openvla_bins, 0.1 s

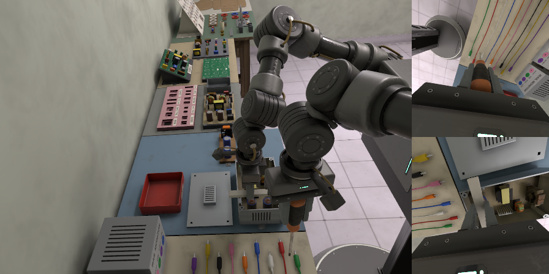R 127 157 895, 10 79 61, 3 -62 79, 19. L 174 155 609, 10 79 61, -99 16 -5, 29. Camera 782, -10 -79 -61

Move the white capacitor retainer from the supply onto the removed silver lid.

110 130 128 128 128 128 0 128 128 128 128 128 128 1
